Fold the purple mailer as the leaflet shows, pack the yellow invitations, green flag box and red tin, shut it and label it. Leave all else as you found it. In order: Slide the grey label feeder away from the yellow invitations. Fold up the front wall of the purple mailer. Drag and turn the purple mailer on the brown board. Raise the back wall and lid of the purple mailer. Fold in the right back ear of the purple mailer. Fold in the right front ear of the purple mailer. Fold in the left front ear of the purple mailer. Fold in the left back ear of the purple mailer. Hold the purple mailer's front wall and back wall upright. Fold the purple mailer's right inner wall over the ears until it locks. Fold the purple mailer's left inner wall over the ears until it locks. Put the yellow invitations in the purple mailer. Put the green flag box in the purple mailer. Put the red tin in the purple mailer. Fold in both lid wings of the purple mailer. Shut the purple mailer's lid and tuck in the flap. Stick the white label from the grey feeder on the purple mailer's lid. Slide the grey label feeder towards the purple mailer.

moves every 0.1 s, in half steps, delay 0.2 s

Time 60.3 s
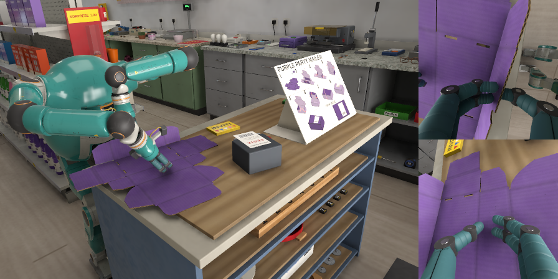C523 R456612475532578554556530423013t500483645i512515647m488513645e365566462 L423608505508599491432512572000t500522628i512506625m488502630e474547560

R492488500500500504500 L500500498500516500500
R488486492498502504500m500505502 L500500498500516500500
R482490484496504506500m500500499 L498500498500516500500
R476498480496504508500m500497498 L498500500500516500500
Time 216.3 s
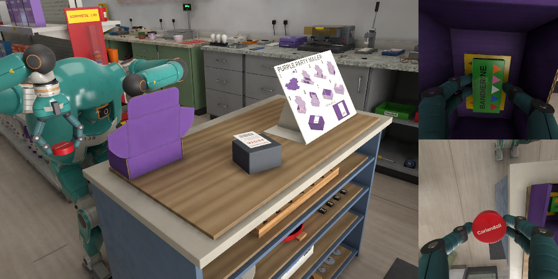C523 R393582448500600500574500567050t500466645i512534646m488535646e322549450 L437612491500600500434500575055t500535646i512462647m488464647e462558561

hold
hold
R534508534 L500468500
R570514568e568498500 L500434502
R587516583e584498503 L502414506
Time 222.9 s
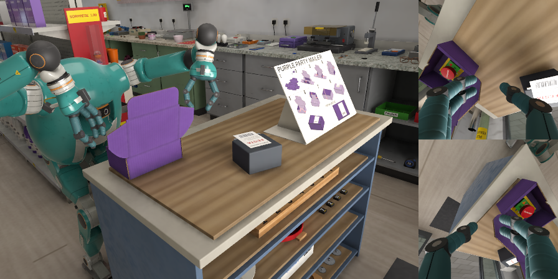C523 R417576445529595514501485599038t500472645i512528647m488528646e334552449 L485577508484595473599514491040t500529645i512472646m488472647e479553590

hold
hold
R522506520 L480504480
R542514540 L460510458
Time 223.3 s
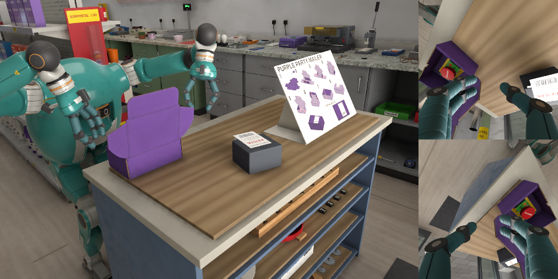C523 R417576445529595513500486599040t500471645i512528647m488528647e334552449 L485577508484595473599513490040t500529645i512472646m488472646e479553591

R550518546 L452514448
R548516544500504500500 L454514452500498500500
R538508536504516502500 L460508462502488504500e486498474
R524502526508528504500 L468504474504476508500e488492480
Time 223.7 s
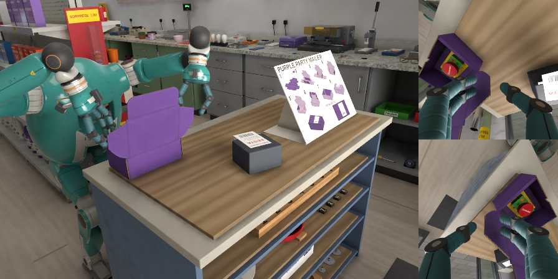C523 R425578452529595513500486599040t500471645i512528647m488528647e340553450 L478579501484595473599513490040t500529645i512472646m488472646e477553585

R512498518512540504500e512490504 L480498486506462510500
R504496514514548506500 L486496494506454514500
R498488512514550506500 L486486500506450514500
R496496514516550508500 L488496506508448516500
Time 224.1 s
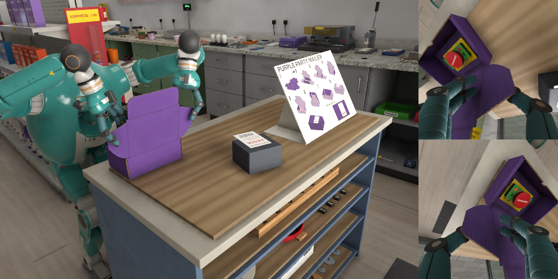C523 R431580458528595513520481596040t500471645i512528647m488528647e345554451 L471581495485595474598518508040t500529645i512472646m488472646e474552580

R496492514516550506500 L488494504508450516500
R498492516514550506500t500501500 L486494502508450516500
R502492520514550506500 L482492500508450514500
R506494524514548506500t500502500 L478492498506450514500t500499500
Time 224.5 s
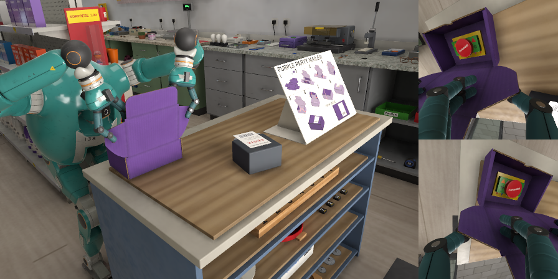C523 R430578461529595513555473579041t500470646i512528647m488528647e345551451 L469579496484595473586527544041t500530645i512472646m488472646e475551581

R512494530512538506500e512486506 L470494492506458512500t500498500
R518494536510528504500t500504499 L462494486504470510500m500498501
R520496534506516502500t500505499 L462496484502482506500t500496500m500497501
R516500526502506500500t500506499 L470498484m500499500
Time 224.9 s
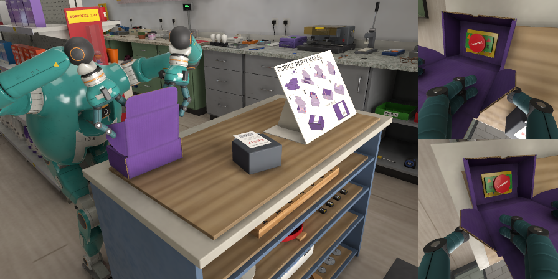C523 R431577465528595512579470554042t500468646i512528647m488527647e346550452 L464577495485595473562531572042t500532646i512472646m488474646e474550581

R510500514t500506499 L482498488500498502500t500495499
Rt500506499 Lt500495499
hold
Rt500505499 Lt500495499
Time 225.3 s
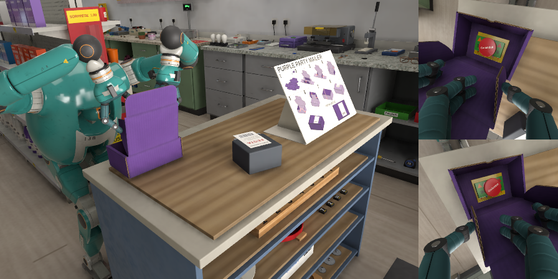C523 R434576471528595513583469547041t500470646i512528647m488528647e349549453 L458577493484595473555531578042t500531646i512472646m488472646e472549578

hold
R500498502 L498500500t500495499
R492494500502500500500 L500496506
R482488498504500498500t500504499 L502490516498500502500
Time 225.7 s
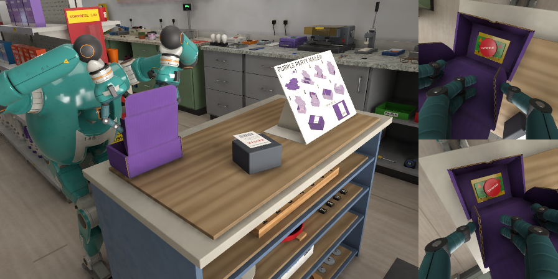C523 R434576471529595513583469547039t500471646i512528647m488528647e349549453 L458577493484595473554531578041t500530646i512472646m488472646e472549578

R466474494508502496500 L506476532498498508500
R454458490514504496500t500500499i500503500m500504500 L512460544498496514500t500501499i500496500m500496500
R456448480520510496500t500494500i500507500m500507500 L522448544498492520500t500506499i500493500m500493500
R464446470524516498500t500492500 L532446536498486524500t500508500
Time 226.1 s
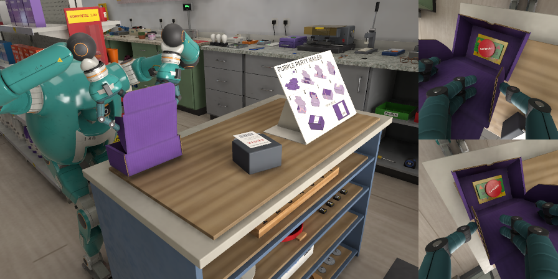C523 R429572470531594517583465544037t500473645i512528647m488528647e342548451 L459573498481594472552534578038t500527645i512472646m488472646e475548583

R476456460526522500500t500492500 L542456522500478526500t500507500
R486468454526524502500 L548466512504474526500t500504501
R490478454526528504500 L548476508506472528500
R490486454528530506500t500499501 L546484506508470528500
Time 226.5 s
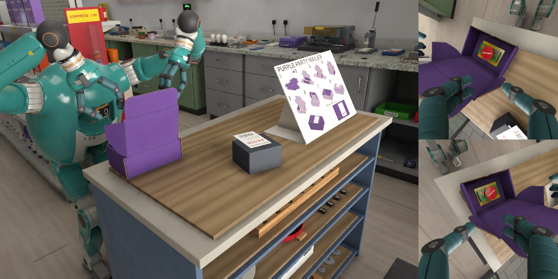C523 R422561464535589529587457526051t500465645i512534647m488534647e337547451 L466562504468589468535542584052t500535645i512466646m488466646e476547587

R492502456534536510500e490504498 L546502506512464532500e500500494
R494518458538542514500e490512496 L544518502516460538500e500508494
R496528458542546516500e488518494 L544528502518456540500
R496532458542546516500e486518494 L542532502520454542500
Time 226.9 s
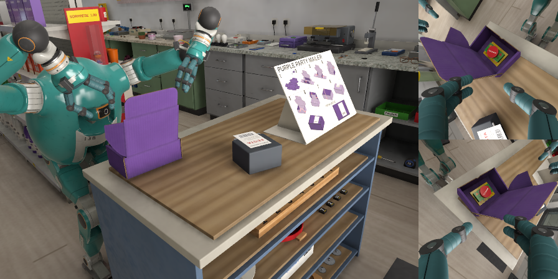C523 R420560454539583540591460493053t500464646i512534647m488534647e335549450 L476560505456583465503540592054t500536646i512465646m488465646e476547586

R494534460544546516500 L538534502520452542500
R496536466546544516500 L534540500518454544500
R502546480548540514500 L522546496516460548500
R508556494552536510500 L508558494514466552500
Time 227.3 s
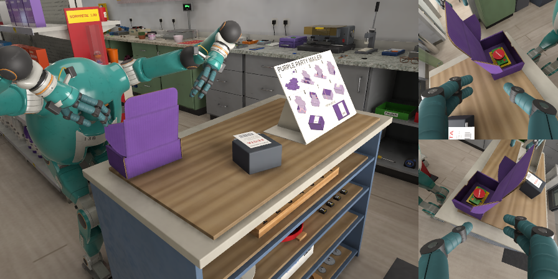C523 R419565446545574550587477456053t500464646i512534647m488534647e332552449 L484566505445574461466523591054t500536646i512465646m488465646e477551585

R510562502556532508500 L498564490512468556500
R510562506554528506500 L494562490510472554500
R506540506534516502500e484538496 L494540494506482534500
Re494520498 Le504512512
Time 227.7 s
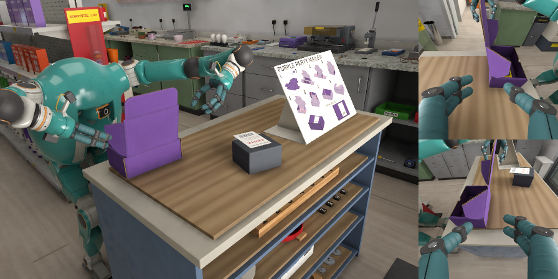C523 R421578444556552564570511429053t500464646i512534647m488534647e326564447 L486579503430552451437489577054t500536646i512465646m488465646e480568589

R500498502500500500500
hold
hold
R500500500500500500500
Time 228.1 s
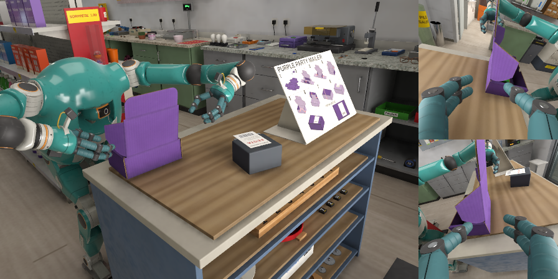C523 R422581445559546566566519428053t500464646i512534647m488534647e326566447 L485582503428546448435481573054t500536646i512465646m488465646e481569590

R502500504t500504500i500497500m500497500 L496498496500502500500
R522502520500504500500t500506499i500495499m500496499e502510500 L478498478500504500500
R542506534500508500500t500503500i500497500m500497500e506516500 L458498460500508500500t500499500
R544506536500508500500t500507499i500494499m500495499e508510500 L446496458500508500500i500501500m500501500
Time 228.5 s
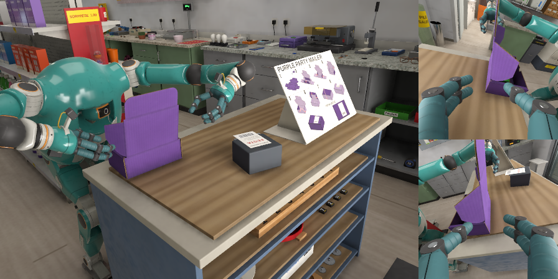C523 R422581446560546566566519427051t500465646i512534647m488533647e326567447 L484582502428546448435481574054t500536646i512465646m488465646e480569588

R532500530500506500500t500499500i500499500m500499500e506502500 L446494464500506500500t500496500i500504500m500504500
R520498524t500499500i500501500e506504500 L450496472t500489500i500512500m500512500
R512498516i500502500e504502500 L452496478t500493499i500505500m500505500
R508500512 L464498482t500482495i500512497m500513497
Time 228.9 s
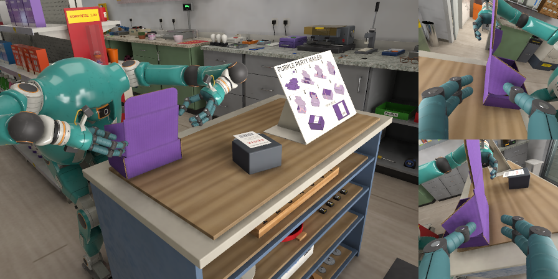C523 R431582453563546563562519424042t500470645i512529646m488530646e328569447 L473581494425546452439481577050t500534646i512467646m488467646e478570584

R506500510m500501500 L476500484t500473490i500520494m500520494
L480500482t500474489i500521493m500521493
Rt500498500 L480502484t500484494i500514496m500514496
L480500486t500489497i500512497m500512497
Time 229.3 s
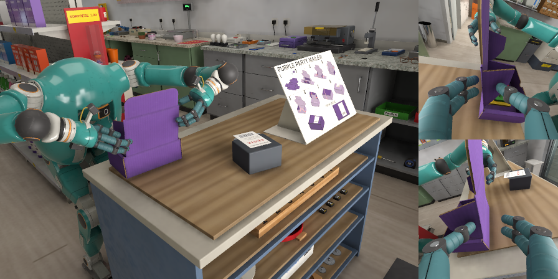C523 R432582455562546563562519424045t500468645i512531646m488530646e328569447 L466581490425546452439481577013t500513641i512483643m488483643e478571584

L484500488i500510498m500510498
L490500490t500490497i500511498m500510498
Rt500502500 L494500492t500488495i500512497m500512497
Rt500502501 Lt500486493i500514495m500514495
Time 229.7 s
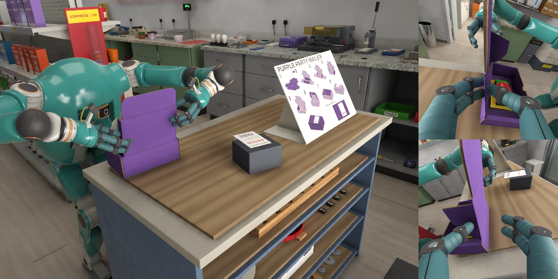C523 R432582455562546563563519424048t500466645i512531646m488531646e328569447 L463581488425546452439481577000t500507640i512489643m488489643e478571582

R502498502 L494500496t500485492i500515494m500515494
R500498504t500502501 L494500496t500484492
R498498506 L494500494
R490496512
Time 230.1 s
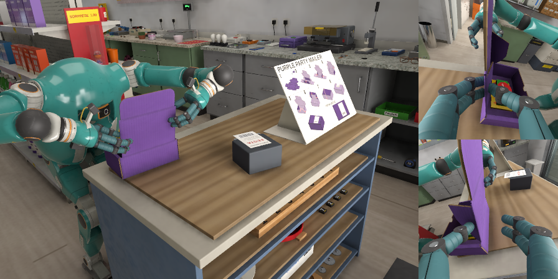C523 R432582455562546563563519424046t500467646i512531646m488531646e328569447 L463581487425546452439481577000t500507640i512490644m488490643e477571582

R486494520t500501500i500496500m500497500 L494500496
R492496524i500495500m500496500 L496502496
R502498524 L496502496i500516493m500516493
R512498522i500495500m500496500
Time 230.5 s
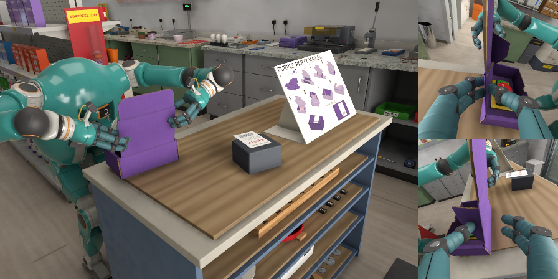C523 R430581458563546563562519424044t500469646i512530646m488530646e324568447 L462581486425546452439481577000t500506641i512490644m488490644e477571581

R518500518i500496500m500496500
R520500518t500502499i500500501m500500501
R520500516t500507498i500498499m500498499
R518500514i500498499m500498499
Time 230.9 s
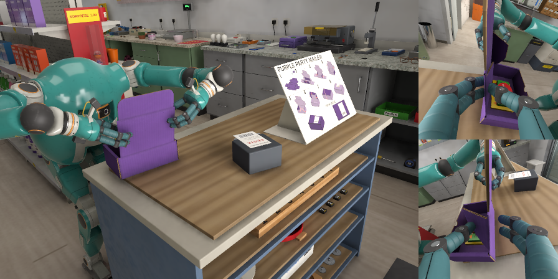C523 R432581462562546563562519424038t500469646i512524646m488525646e326568447 L462581486425546452439481577000t500506641i512490644m488490644e477571581

R514502510t500506499i500497499m500497499
R510502506t500504500i500497500m500498500
R508502502t500503500m500498500
Rt500504500i500497500m500497500
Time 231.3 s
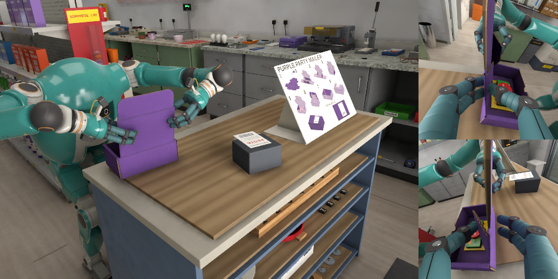C523 R436581465562546563562519424031t500475644i512522646m488523646e328569447 L462581486425546452439481577000t500506641i512490644m488490644e477571581

R504500498t500505499i500496499m500496499
Rt500506499i500495499m500495499
R504500500t500507498i500495498m500495499
Rt500507498i500495499m500495499
